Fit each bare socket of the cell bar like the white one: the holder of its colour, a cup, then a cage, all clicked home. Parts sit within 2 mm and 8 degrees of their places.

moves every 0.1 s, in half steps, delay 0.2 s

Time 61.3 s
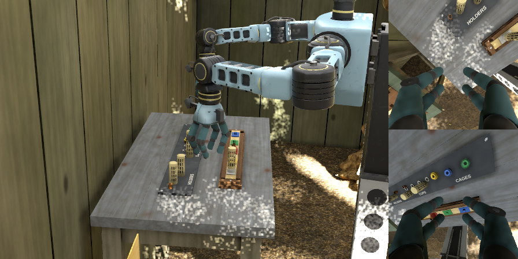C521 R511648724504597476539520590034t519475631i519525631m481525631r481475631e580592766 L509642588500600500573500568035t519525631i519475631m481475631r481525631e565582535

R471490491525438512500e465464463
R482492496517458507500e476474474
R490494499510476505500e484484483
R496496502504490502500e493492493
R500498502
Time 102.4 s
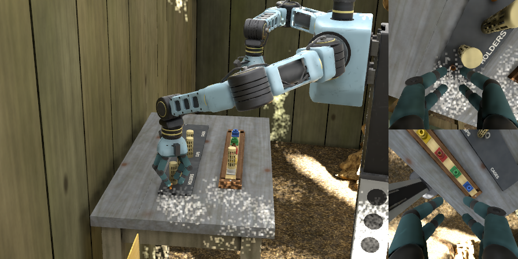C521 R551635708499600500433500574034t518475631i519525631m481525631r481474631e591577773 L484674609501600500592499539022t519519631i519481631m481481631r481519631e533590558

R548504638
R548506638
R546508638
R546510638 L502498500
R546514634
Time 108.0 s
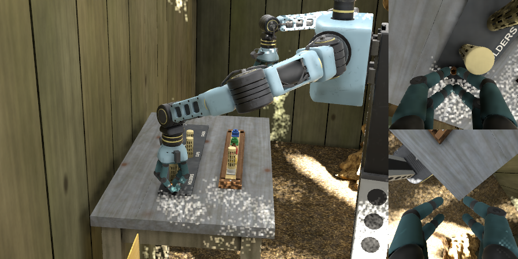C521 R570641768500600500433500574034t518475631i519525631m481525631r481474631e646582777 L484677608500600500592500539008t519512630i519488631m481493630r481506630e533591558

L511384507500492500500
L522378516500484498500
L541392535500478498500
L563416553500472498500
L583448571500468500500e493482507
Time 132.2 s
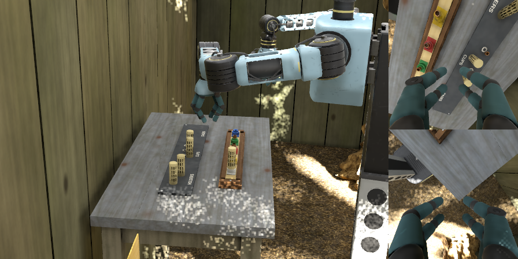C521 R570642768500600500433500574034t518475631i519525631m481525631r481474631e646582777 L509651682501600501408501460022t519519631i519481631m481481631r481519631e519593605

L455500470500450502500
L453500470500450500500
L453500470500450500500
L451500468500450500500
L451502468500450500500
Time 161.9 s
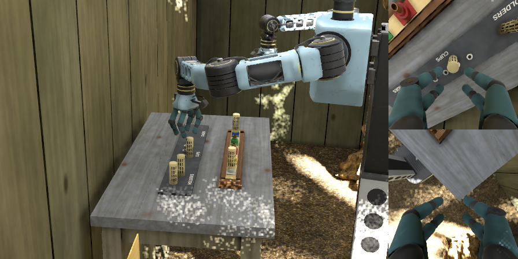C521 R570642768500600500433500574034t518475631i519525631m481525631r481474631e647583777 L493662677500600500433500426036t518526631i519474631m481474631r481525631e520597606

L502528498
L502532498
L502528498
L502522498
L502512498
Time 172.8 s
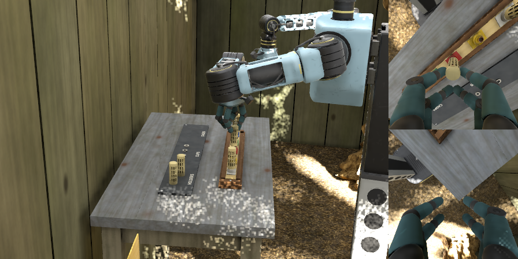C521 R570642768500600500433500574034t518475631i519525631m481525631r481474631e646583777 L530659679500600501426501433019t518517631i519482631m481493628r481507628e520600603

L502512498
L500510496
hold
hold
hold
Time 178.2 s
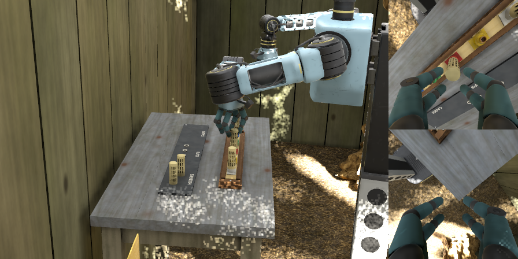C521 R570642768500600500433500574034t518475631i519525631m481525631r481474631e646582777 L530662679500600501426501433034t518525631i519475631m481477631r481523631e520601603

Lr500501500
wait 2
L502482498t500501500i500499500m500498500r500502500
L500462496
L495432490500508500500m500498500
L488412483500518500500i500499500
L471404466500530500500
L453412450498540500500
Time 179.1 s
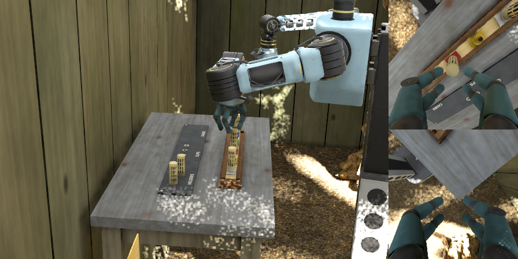C521 R570642768500600500433500574034t518475631i519525631m481525631r481474631e646582777 L530655679500600502425501434035t518526631i519475631m481475631r481525631e519597601

L440430437498544500500
L434448430498546500500
L429468428498546500500
L429484426500548500500
L429500428500548500500
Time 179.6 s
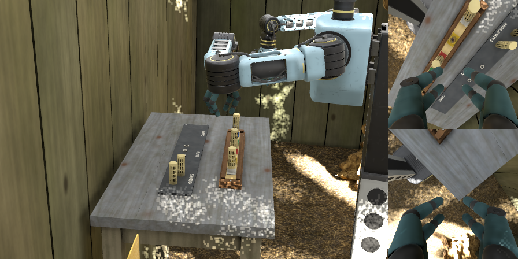C521 R570642768500600500433500574034t518475631i519525631m481525631r481474631e646582777 L519639668500600501409501458036t518526631i519474631m481474631r481526631e519589590

L431510428500548502500
L434522430498546502500
L434532430498546502500
L436548431498546502500
L440562435500546502500
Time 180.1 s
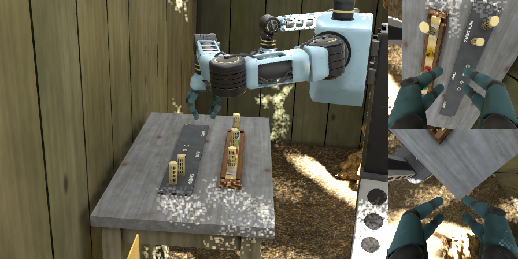C521 R570642768500600500433500574034t518475631i519525631m481525631r481474631e647582777 L504640654501600501400501490036t518526631i519474631m481474631r481526631e522589578

L447578442500546502500
L458586454500542502500
L471580468498534502500
L484566481498524502500
L495540492500514502500
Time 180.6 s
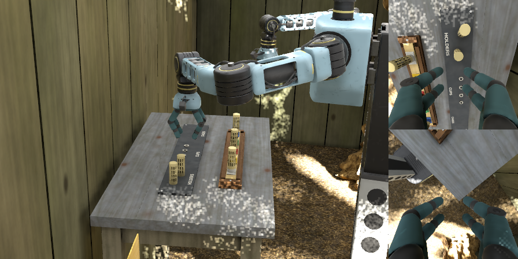C521 R570641768500600500433500574034t518475631i519525631m481525631r481474631e647582777 L493655643501600501402501522036t518526631i519474631m481474631r481526631e525594573

L500520496
hold
hold
hold
hold
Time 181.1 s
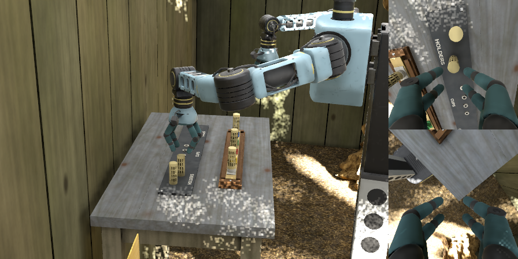C521 R570642768500600500433500574034t518475631i519525631m481525631r481474631e647582777 L491662641500600500405500530036t518526631i519474631m481474631r481526631e525595573

hold
hold
hold
L502498500
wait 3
L502510500
L502520500
L502530500
L500532500
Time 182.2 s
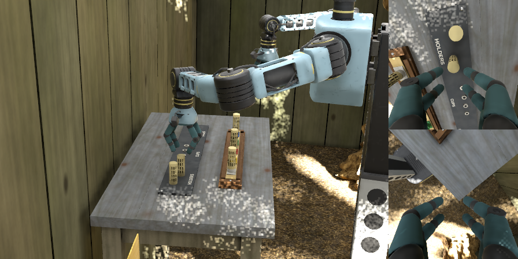C521 R570641768500600500433500574034t518475631i519525631m481525631r481474631e646582777 L491663642500600500405500530036t518526631i519474631m481474631r481526631e525596573

L500528500
L502522498
hold
L502506498
hold
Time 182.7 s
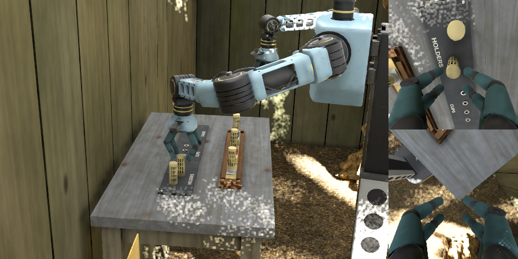C521 R570642768500600500433500574034t518475631i519525631m481525631r481474631e646582777 L491668642500600500405500530036t518526631i519474631m481474631r481526631e525598574

hold
hold
Lt500495500i500506500m500506500r500494500
Lt500489500i500512500m500512500r500488500
Li500512500
Lt500499500i500502499m500502499r500498499
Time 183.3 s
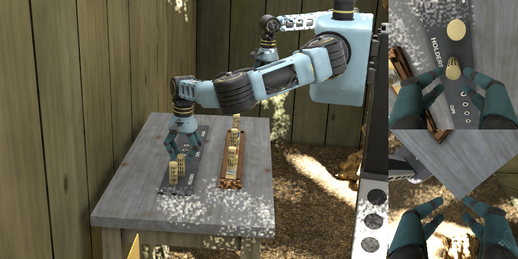C521 R570642768500600500433500574034t518475631i519525631m481525631r481474631e646582777 L491669642500600500405500530032t518524631i519476631m481476631r481524631e525598574

Lt500498499i500506497m500504498r500496498
Lt500496498i500510496m500506497r500494497
Li500509497
Lt500493498i500509498m500506498r500494498
Lm500504499
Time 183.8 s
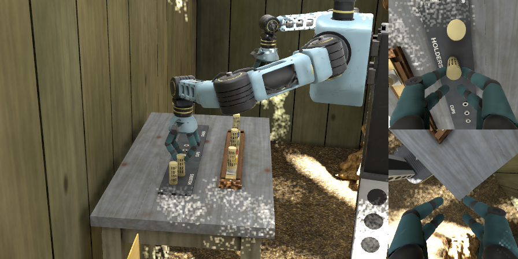C521 R570642768500600500433500574034t518475631i519525631m481525631r481474631e646582777 L491669642500600500405500530020t518519631i519483630m481488629r481512629e525598574

hold
hold
hold
L504480498500504500500e496486500
L508458499500510500500
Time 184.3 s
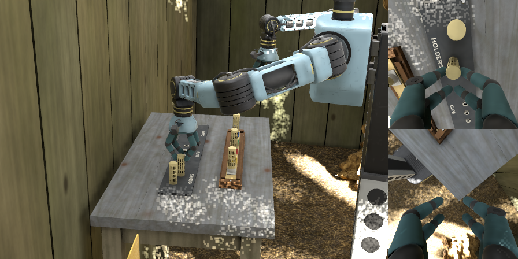C521 R570642768500600500433500574034t518475631i519525631m481525631r481474631e646582777 L491669642500600500405500530020t518518630i519482631m481491628r481509628e525598574

L525436506500522500500
L545428514500534502500
L566432520500542500500
L576442523500548500500
L582456525502550500500
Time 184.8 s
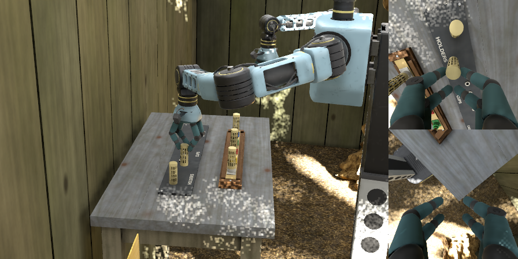C521 R570641768500600500433500574034t518475631i519525631m481525631r481474631e647582777 L497657644499600500411499545020t518518630i519482631m481492628r481509628e525593572

L585468527502552500500
L585478527502552500500
L587484527502552500500
L589490528502552500500
L591494528502552500500
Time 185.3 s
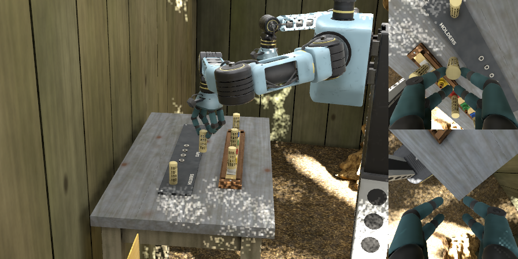C521 R570642768500600500433500574034t518475631i519525631m481525631r481474631e646582777 L512651649499600502430498572020t518518630i519482631m481492628r481509628e525592572

L593504530502550500500
L593516530502548500500
L579528525502540498500
L560534517500532498500
L535528509
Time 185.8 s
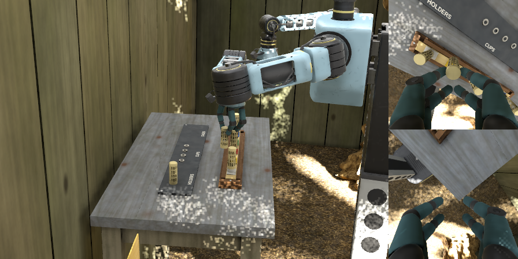C521 R570642768500600500433500574034t518475631i519525631m481525631r481474631e646582777 L531652655499600503460497592020t518518630i519482631m481492628r481509628e523593577

L516516503500510500500
Le498496502
hold
L502498498
L502498498
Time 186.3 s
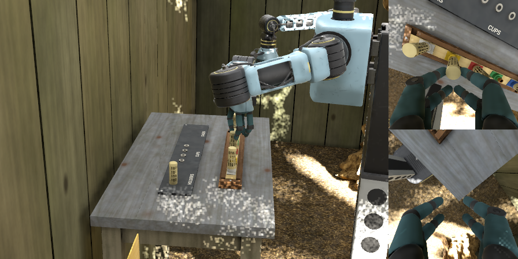C521 R570642768500600500433500574034t518475631i519525631m481525631r481474631e646582777 L536656657500600503471497596020t518518630i519482631m481492628r481509628e522595581

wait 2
L502504498498500498500
L502508498496500498500
L502512498496500498500
L500514498
L500514498
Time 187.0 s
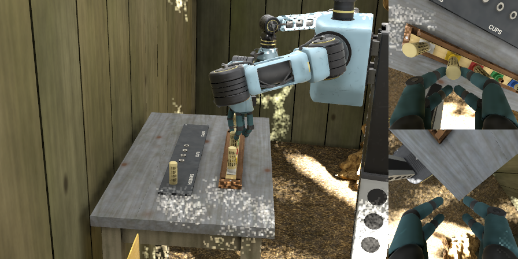C521 R570642768500600500433500574034t518475631i519525631m481525631r481474631e646582777 L537656657500600502470498596020t518518630i519482631m481492628r481509628e522595581

L502512498
L502512498
L502512498500500500500
L500510498
L500510498
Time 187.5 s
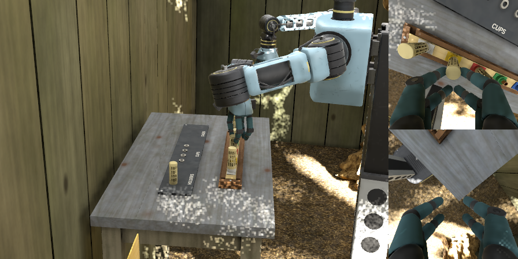C521 R570642768500600500433500574034t518475631i519525631m481525631r481474631e646582777 L536660657501600500470500596020t518518630i519482631m481492628r481509628e522597582

hold
L502504498
hold
hold
hold
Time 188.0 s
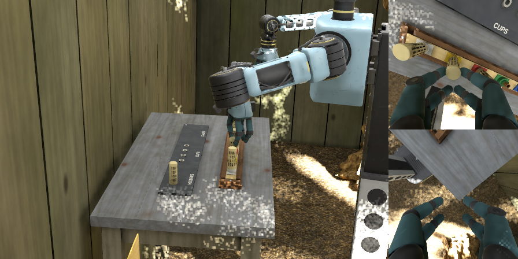C521 R570642768500600500433500574034t518475631i519525631m481525631r481474631e646582777 L536661657501600500470500596020t518518630i519482631m481492628r481509628e522597582

L502500498t500486495i500523490m500512494r500487494
L502502498t500475487i500538476m500527482r500472482
L502504498t500467479i500547462m500535470r500464470
L502506498r500467471
L502508498t500468481i500547462m500534471r500466471
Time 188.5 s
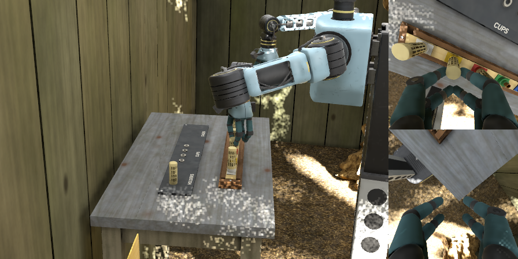C521 R570642768500600500433500574034t518475631i519525631m481525631r481474631e646582777 L536662657501600500470500596016t518516629i519484631m481495626r481505626e522598582

L500510498i500547461
L500514498
L500516496
L500520496
L500522496
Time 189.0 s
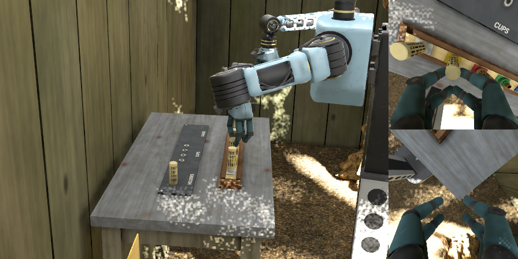C521 R571641768500600500433500574034t518475631i519525631m481525631r481474631e646582777 L537662657500600500470500596016t518515629i519484630m481495626r481504626e522598583

L500524496
L500524496
L500524496
hold
hold
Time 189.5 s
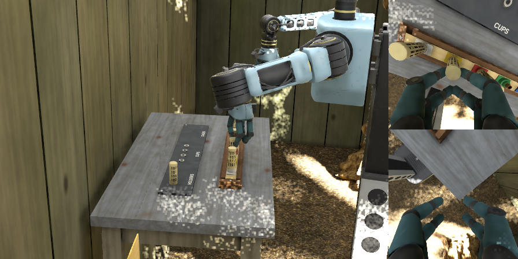C521 R571642768500600500433499574034t518475631i519525631m481525631r481474631e646582777 L537663657499600500470500596015t518515629i519484630m481495626r481504626e522598583

hold
L500512496t501470483i500544467m500532474r500469474
L500502496t501475488i500539475m500526482r500474482
L498494496t500480492i500532483m500519489r500481489
L498490496t500485495i500525489m500513494r500488494
L500488496t500487496i500522491m500509496r500491496
Lt500489496i500519492m500507497r500493497
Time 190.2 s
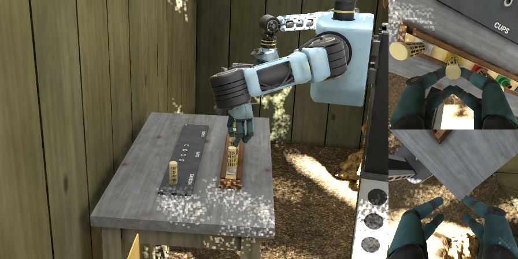C521 R570642768500600500433500574034t518475631i519525631m481525631r481474631e646583777 L536662657500600500471500596016t518516629i519484630m481495627r481505627e522598583

L504492498t500490497i500518493m500505498r500495498
Lt500491497i500516494m500504498r500496498
Lt500492497i500515494m500503498r500497498
Li500514495m500503499r500498499
Lt500492498m500502499
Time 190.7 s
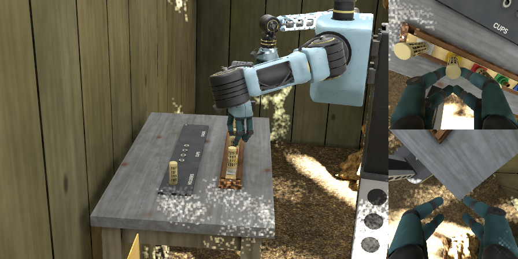C521 R570641768500600500433500574034t518475631i519525631m481525631r481474631e646582777 L536661657501600500470500596018t518517630i519483631m481493628r481506628e522597582

Li500513495r500498499
Lt500493498
Lm500502499r500499499
hold
hold
Li500512496
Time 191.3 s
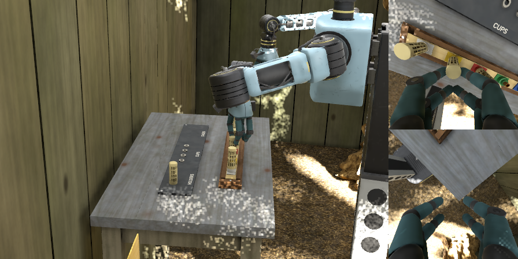C521 R570642768500600500433500574034t518475631i519525631m481525631r481474631e646582777 L536661657501600500470500596018t518517631i519483631m481493628r481507627e522597582

hold
hold
L502500496
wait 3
L500482498
L500460500
L501426510
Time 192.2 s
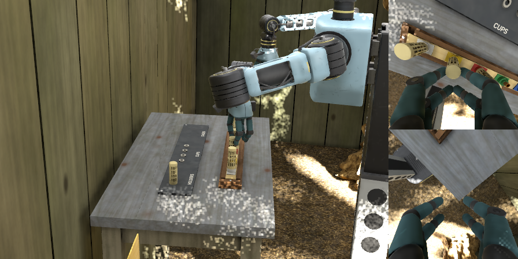C521 R570642768500600500433500574034t518475631i519525631m481525631r481474631e646582777 L536661657501600500470500596018t518517631i519483631m481493628r481507627e522597582

L504404526
L507404554
L511418581
L514446609
L515472627
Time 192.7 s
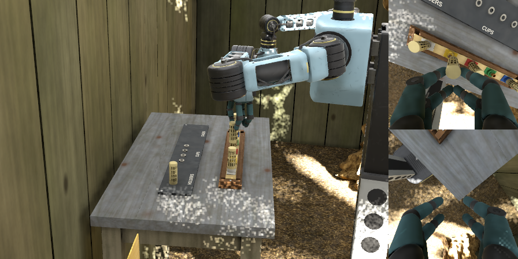C521 R570641768500600500433500574034t518475631i519525631m481525631r481474631e646582777 L537647661501600501470500595018t518517631i519483631m481493628r481507627e520592586

L516498631
L517518627
L515548607
L511574583
L507580552504500502500
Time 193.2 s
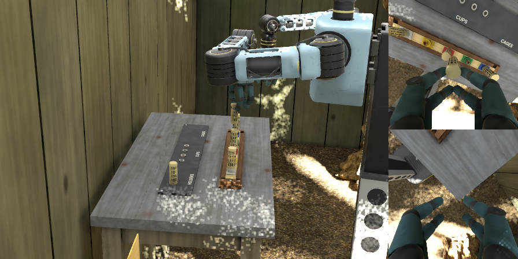C521 R570642768500600500433500574034t518475631i519525631m481525631r481474631e646582777 L540642688501600499471501596018t518517631i519483631m481493628r481507627e520591616

L502572526
L501548510
hold
hold
hold
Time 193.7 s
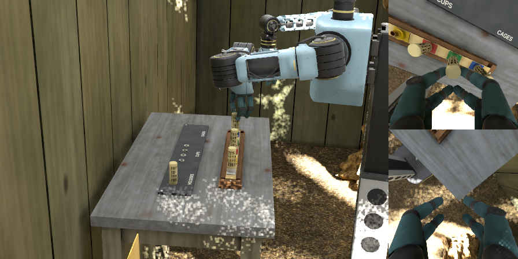C521 R570642768500600500433500574034t518475631i519525631m481525631r481474631e646582777 L541655698501600500471500596018t518517631i519483631m481493628r481507627e523596623

hold
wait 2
L504500498
L506502497502500500500
L506504499
L504506498
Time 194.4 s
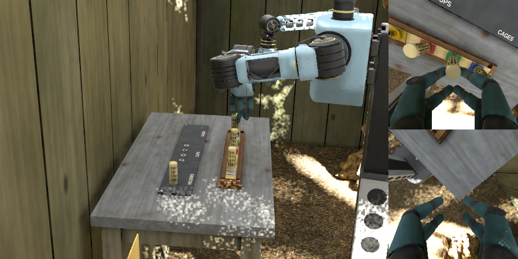C521 R570642768500600500433500574034t518475631i519525631m481525631r481474631e646582777 L541656698501600501471499596018t518517631i519483631m481493628r481507627e523596623

L502510498
L502512498
L500512498
L500512498
L502510498
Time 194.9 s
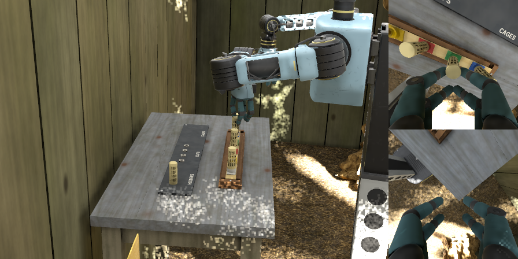C521 R570642768500600500433500574034t518475631i519525631m481525631r481474631e646582777 L541658698501600501471499596018t518517631i519483631m481493628r481507627e523597622

L502512498
L502512498
L502510496
L502506496
hold
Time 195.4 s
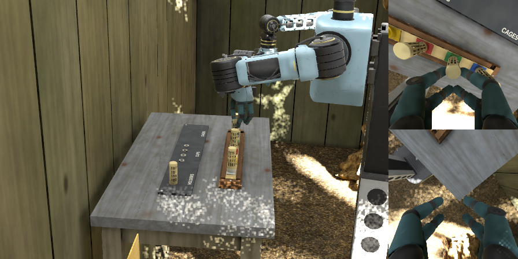C521 R570642768500600500433500574034t518475631i519525631m481525631r481474631e646582777 L541661698501600501471499596018t518517631i519483631m481493628r481507627e524598623

hold
L502500498
hold
hold
Lt500496499i500506499m500501500r500499500
Lt500499500i500499500m500499500r500499500
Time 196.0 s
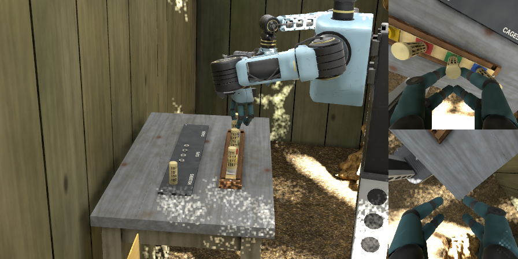C521 R570642768500600500433500574034t518475631i519525631m481525631r481474631e646582777 L541661698501600502471499596018t518517631i519483631m481493628r481507627e524599623

Lt500502500i500498500m500498500r500502500
Lt500505500i500496499m500496500r500504500
Lt500508500i500494499m500489501r500511501
Lt500507500m500487502r500513502
Lt500503500i500497500m500488503r500512503
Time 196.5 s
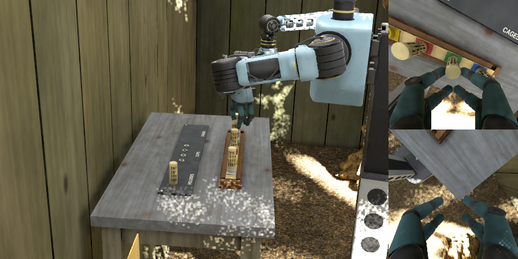C521 R570642768500600500433500574034t518475631i519525631m481525631r481474631e646582777 L541661698501600502471499596027t518521631i519479631m481489628r481511628e524599623

Lm500492502r500508502
hold
Lm500497501r500503501
L500498496
L496498496
hold
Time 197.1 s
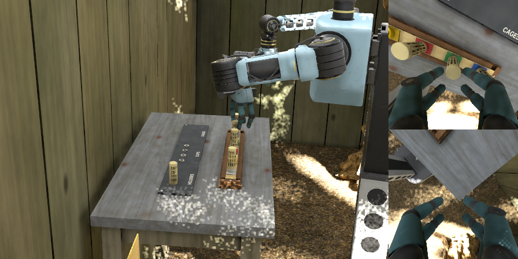C521 R570642768500600500433500574034t518475631i519525631m481525631r481474631e646582777 L541661698501600502471499596033t518524631i519476631m481477631r481523631e524599622

L498500496
L500500496
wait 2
Lt500495500i500505500m500506500r500494500
Lt500489500i500511500m500511500r500489500
Lt500493500i500506500m500506500r500494500
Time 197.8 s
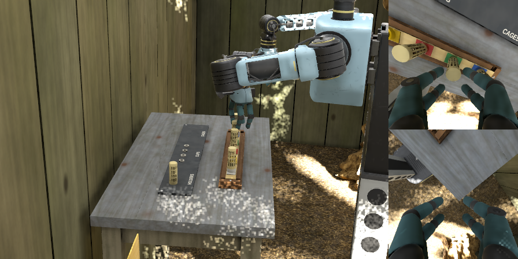C521 R570642768500600500433500574034t518475631i519525631m481525631r481474631e646582777 L540661698501600502471499596033t518524631i519476631m481476631r481524631e524599622

Lt500497499i500506498m500507498r500494498
Lt500496497i500510496m500508496r500492496
Lt500495498r500493497
Lt500493498i500510497m500507498r500493498
hold
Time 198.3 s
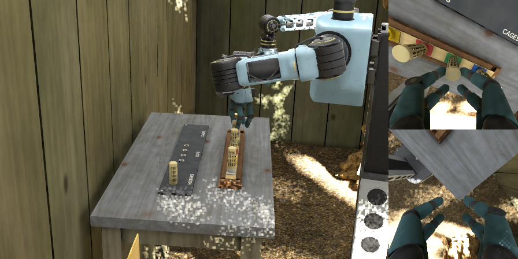C521 R570642768500600500433500574034t518475631i519525631m481525631r481474631e646582777 L540661698501600502471499596021t518519630i519482630m481488629r481513629e524599622

hold
Lr500499500
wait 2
Lt500486495i500523491m500512494r500488494
L502502498t500475487i500538477m500527481r500473481
L502504498t500467480i500547463m500536469r500464469
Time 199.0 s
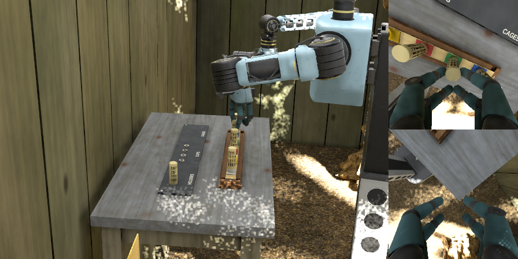C521 R570642768500600500433500574034t518475631i519525631m481525631r481474631e646582777 L540661698501600502471499596020t518518630i519482631m481493628r481508628e524599622

L502506498t500469482i500544467m500532473r500468473
L500506498t500474487i500539475m500526481r500474481
L500510498t501480492i500533482m500520488r500481488
L500514498r500480488
L500516496t500477489i500537477m500524483r500476484
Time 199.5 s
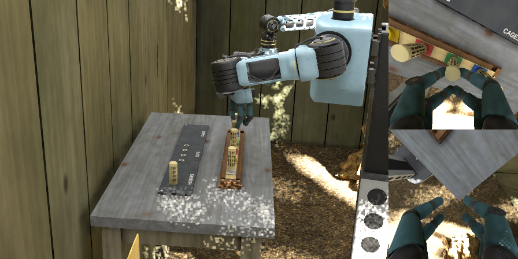C521 R571641768500600500433500574034t518475631i519525631m481525631r481474631e646582777 L541662698501600501471499596017t518516629i519483630m481495627r481505626e524599622

L500520496t500473486i500541473m500528478r500472479
L500522496t500470483i500544468m500532474r500468475
L500522496t500468480i500546463m500535469r500466470
L498520498
hold
